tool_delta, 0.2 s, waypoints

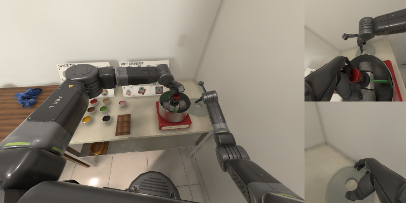R 379 573 545, -19 89 42, 92 1 40, 76, tips 15 1 125, 24 92 126, 6 92 126, -10 40 66, -22 39 60. L 142 447 449, 0 100 0, -82 0 -58, 29, tips 16 -16 107, 16 -77 108, 6 -43 72, -10 -40 62, -22 -40 56. Base. Head 7 47. Camera 660, 0 73 68, 100 0 0

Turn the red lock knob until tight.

R500500500500500500499t500500500i500500500m500500500r500500500l500500500 L500500500500500451501t500500500i500500500m500499502r500500503l500500502 B500500500
